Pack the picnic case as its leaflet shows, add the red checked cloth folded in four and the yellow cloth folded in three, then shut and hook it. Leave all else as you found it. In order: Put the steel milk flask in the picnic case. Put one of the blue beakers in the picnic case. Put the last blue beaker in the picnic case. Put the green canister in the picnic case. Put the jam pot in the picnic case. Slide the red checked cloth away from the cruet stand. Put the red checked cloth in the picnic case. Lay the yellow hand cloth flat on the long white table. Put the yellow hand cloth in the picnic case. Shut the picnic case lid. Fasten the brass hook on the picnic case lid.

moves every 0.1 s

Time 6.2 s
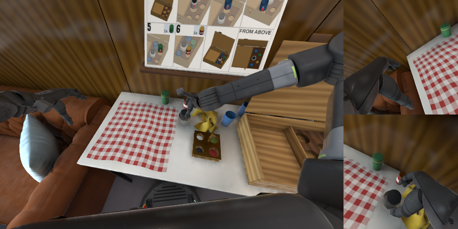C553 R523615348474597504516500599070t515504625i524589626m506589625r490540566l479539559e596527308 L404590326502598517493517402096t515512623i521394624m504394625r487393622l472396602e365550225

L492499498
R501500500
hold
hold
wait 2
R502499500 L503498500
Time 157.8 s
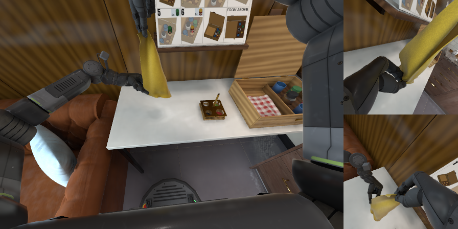C553 R480532357500600500449500586000t515538625i524547625m507550626r490543556l478542551e564506307 L474591354575548454454487412000t514462625i524450626m506451626r490460565l478461559e391567285

Lr500500497
Lr500500497l501499497
Lr500500497
Lr500500497l500500498
Lr500500497l500500498
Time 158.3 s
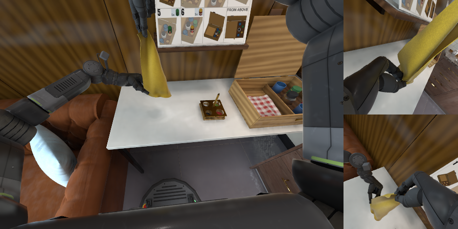C553 R480532356500600500449500586000t515538625i524547625m507550626r490543556l478542551e564506307 L474591354575548454454487412000t514462626i524450626m506452626r490460560l479460555e391567285

Ll500500498
Lr500499497l500499498
Ll500499498
hold
Lr499499499l500499499
L501499499l500499499
hold
Lt501491497i499503499m500503498r500500501l500500501
Lt501499498i500495500m500494499r500501504
Lt501506499i500490501m500486500r500501508l501503505
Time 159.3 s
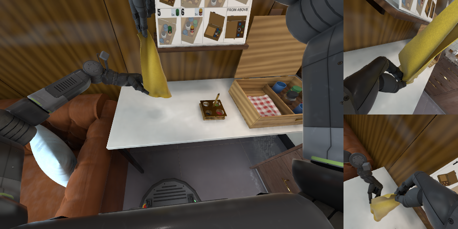C553 R480532357500600500449500586000t515538625i524547625m507550626r490543556l478542551e564506307 L474591354575548454454487412000t515462625i524450626m507450626r490459558l478458552e391567285

Lt501508499i500486500m499486499r500501507l501502506
Lt500508500i500486499
Lt500504500i500490499r500500502l500500504
Li500497499m500499500l500500502
Li500501500r500500501
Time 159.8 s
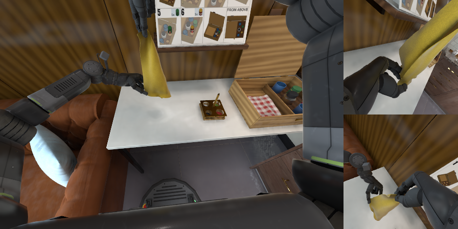C553 R480532357500600500449500586000t515538625i524547625m507550626r490543556l478542551e564506307 L474591354575548454454487412019t515470624i524435626m506436625r490460565l479461559e391567285

hold
hold
L500499499
L498499500
L496499500
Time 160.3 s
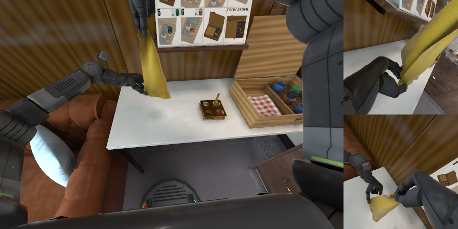C553 R480532357500600500449500586000t515538625i524547625m507550626r490543556l478542551e564506307 L473591354575548454454487412019t515470624i523437626m506436625r490460566l479461559e391567285

L496499500
L497499500
L498499500
hold
hold
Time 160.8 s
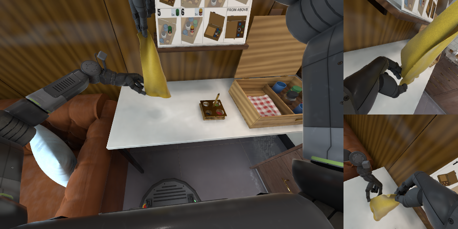C553 R480532356500600500449500586000t515538625i524547625m507550626r490543556l478542551e564506307 L472591355575548454454487412019t515470624i523437626m506436625r490460566l479461559e391567285

hold
hold
hold
hold
hold
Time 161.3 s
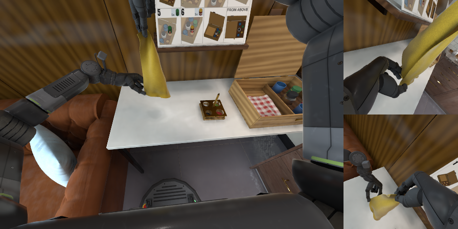C553 R480532357500600500449500586000t515538625i524547625m507550626r490543556l478542551e564506307 L472591355575548454454487412019t515470624i523437626m506436625r490460566l479461559e391567285

hold
L500499499500500498500t500498500i500501500
L499500500500501496500t500494499i500503499m500502499r500500499l500500499
L496501501499501494500t500499500i500501500m500501500r500499500l501500500
L495501502498501492500r500499500
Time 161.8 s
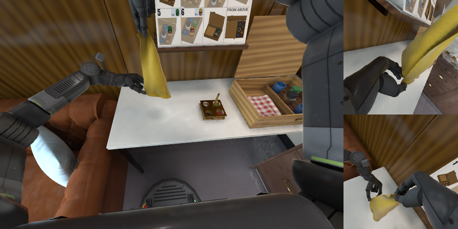C553 R480532357500600500449500586000t515538625i524547625m507550626r490543556l478542551e564506307 L471592355577543453453489413014t515467624i523438625m506437625r490460566l479461559e391569285

L493502502498501489500m500500501r500500501l500500501
L493502502498502488500
L493502502497502489500
L494501502497501490500e510518502
L496501501498501492500e509517500
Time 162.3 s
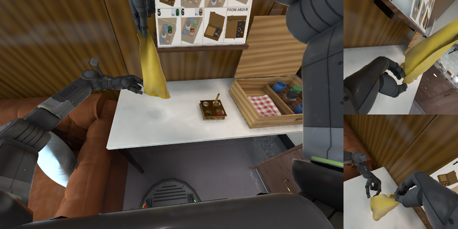C553 R480532356500600500449500586000t515538625i524547625m507550626r490543556l478542551e564506307 L467592356582527450449494414016t515469624i523438626m506437625r490460566l478461560e394576285

L498501500499501495500e507513500
hold
L500500499499500499500
hold
hold
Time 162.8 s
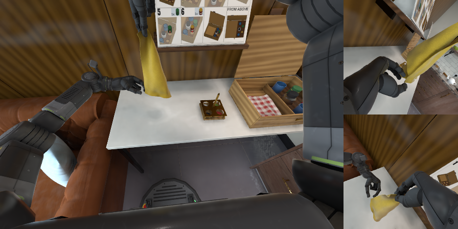C553 R480532356500600500449500586000t515538625i524547625m507550626r490543556l478542551e564506307 L466592356583523449448495414016t515469624i523438626m506437625r490460566l478461560e396580285

hold
hold
hold
hold
hold
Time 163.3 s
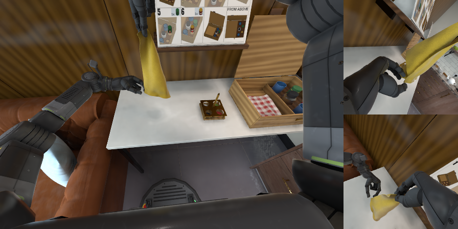C553 R480532356500600500449500586000t515538625i524547625m507550626r490543556l478542551e564506307 L466592356583523449448495414016t515469624i523438626m506437625r490460566l478461560e396580285

hold
L501498499
hold
hold
hold
L503500498
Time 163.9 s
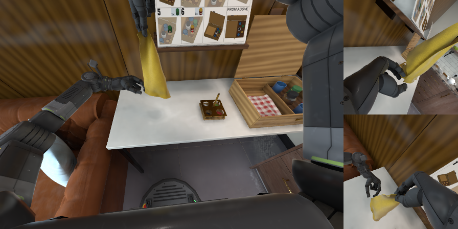C553 R480532356500600500449500586000t515538625i524547625m507550626r490543556l478542551e564506307 L466592356583523449448495414016t515469624i523438626m506437625r490460566l478461560e396580285

L504501496
L506502495
L506502494
L505502493
L503502492
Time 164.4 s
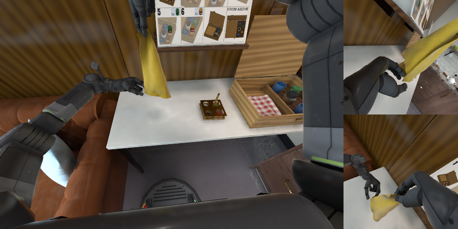C553 R480532356500600500449500586000t515538625i524547625m507550626r490543556l478542551e564506307 L468593354583523449448495415016t515469624i523438626m506437625r490460566l478461560e395581284

L500500492
L499499491
L499498491
L500497491
L501496492
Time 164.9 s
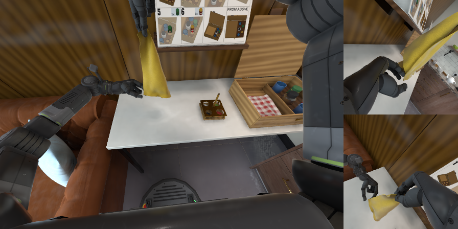C553 R480532356500600500449500586000t515538625i524547625m507550626r490543556l478542551e564506307 L468593351583523449449495414016t515469624i523438626m506437625r490460566l478461560e392581281

L504495492
L504495493
L504495494
hold
L502498498
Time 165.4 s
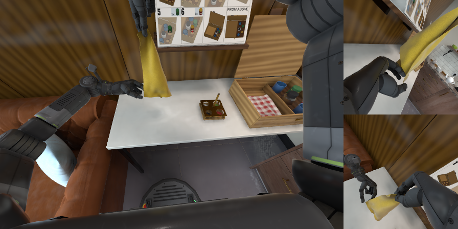C553 R480532356500600500449500586000t515538625i524547625m507550626r490543556l478542551e564506307 L469592348583523449449495414016t515469624i523438626m506437625r490460566l478461560e390581279

hold
Lt500495500i500506500m500505500
hold
Lt500495500i500506500m500506500
Lt500496500i500506500m500506500
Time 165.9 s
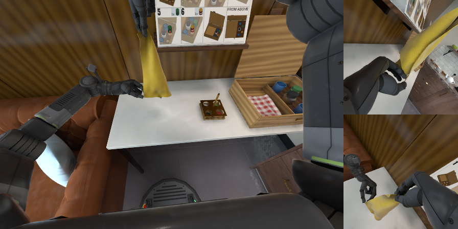C553 R480532356500600500449500586000t515538625i524547625m507550626r490543556l478542551e564506307 L469592348583523449448495414005t515464624i524444626m506443626r490460566l478461560e391581279

Lt500496500i500506500m500505500
Lt500496500i500507499m500506499
Lt500495500i500507498m500506499
Lt500495500m500505500
Lt500494500m500504500
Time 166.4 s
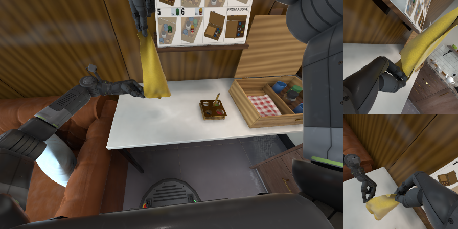C553 R480532356500600500449500586000t515538625i524547625m507550626r490543556l478542551e564506307 L469592348583523449448495414000t515460625i525451625m506450626r490460566l478461560e391581279

Lt500493499
Lt500495498i499501500m500502499
Lt500491496i498503499m500505497r500500498l501500498
Lt501489496i498505499m499506497r500500497l501500497
Li498505498r500500497
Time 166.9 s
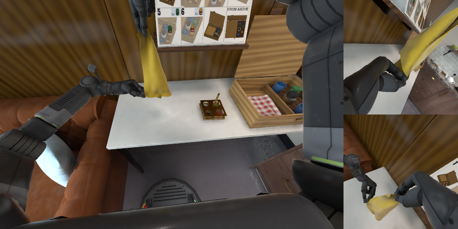C553 R480532356500600500449500586000t515538625i524547625m507550626r490543556l478542551e564506307 L469592348583523449448495414000t515458625i524451625m506451626r490460564l479461558e391581279

Lr500500497l501500497
Lr500500497
Lt501489496r500500497l500500498
Lr500500497l500500498
Lr500500497l500500498
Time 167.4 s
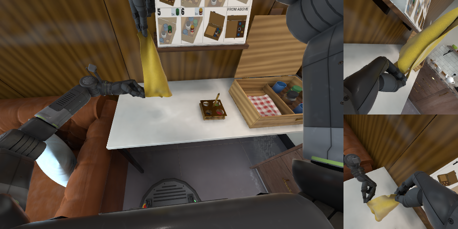C553 R480532356500600500449500586000t515538625i524547625m507550626r490543556l478542551e564506307 L469592348583523449448495414000t514459625i523453625m506452626r490460560l479461554e391581279

Lr500499497l500499498
Ll500499498
Lr500499498
Lr500499499l500499499
Lr500499499l500499499
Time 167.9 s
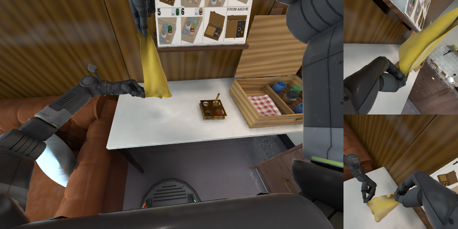C553 R480532356500600500449500586000t515538625i524547625m507550626r490543556l478542551e564506307 L469592348583523449448495414000t514459625i523453625m506452626r490459557l478459552e391581279

Lr499499499l500499499
Lr499499499
Lr500499499
Lr500499499
hold
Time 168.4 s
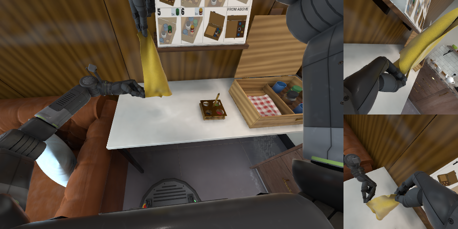C553 R480532356500600500449500586000t515538625i524547625m507550626r490543556l478542551e564506307 L469592348583523449448495414000t514459625i523453625m506452626r490458556l478458551e391581279

hold
Lr500499500
hold
hold
hold
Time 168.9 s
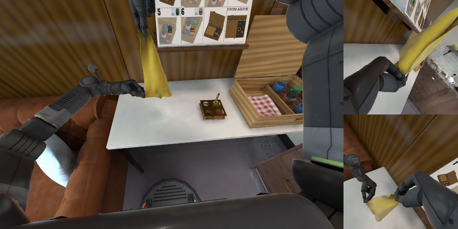C553 R480532356500600500449500586000t515538625i524547625m507550626r490543556l478542551e564506307 L469592348583523449448495414000t514459625i523453625m506452626r490457556l478458551e391581279

hold
hold
hold
hold
hold
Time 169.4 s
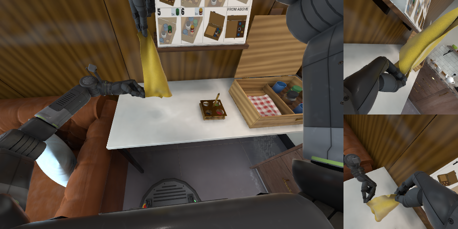C553 R480532356500600500449500586000t515538625i524547625m507550626r490543556l478542551e564506307 L469592348583523449448495414000t514459625i523453625m506452626r490457556l478458551e391581279

hold
hold
hold
hold
hold
hold
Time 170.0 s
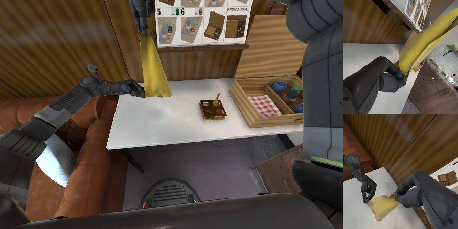C553 R480532356500600500449500586000t515538625i524547625m507550626r490543556l478542551e564506307 L469592348583523449448495414000t514459625i523453625m506452626r490457556l478458551e391581279

hold
hold
hold
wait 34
L500499500499497500500t501490497m500504498
L498499502498495501500t501496498i501495501m500499499r500502502l501501502
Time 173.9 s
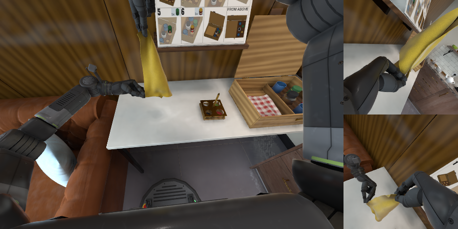C553 R480532356500600500449500586000t515538625i524547625m507550626r490543556l478542551e564506307 L469592348583523450449494414000t514459625i523452625m506452626r490457556l478458551e390581279

L496500505496491501500t501505499i500492500m501490500r500502504l500501503
L496500507495489502500t501510499i500488500m501487499r500502509l500501505
L496501509494486502500t500510500i501489500m500489500l500501504
L497500509494485502500i500491500m500494500r500501505
L497501509494485502500r500500502l500500502
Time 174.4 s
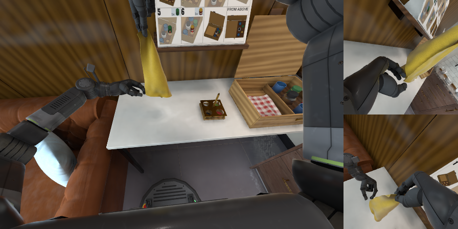C553 R480532356500600500449500586000t515538625i524547625m507550626r490543556l478542551e564506307 L467592353591522464467486407014t515468624i524439625m506439625r490460565l478460556e386580275

L498500508494486502500
L500500507495489502500r500500501l500500502e493490496
L500499506497491501500e495490498
L501499503498495501500e497494499
Ll501501501
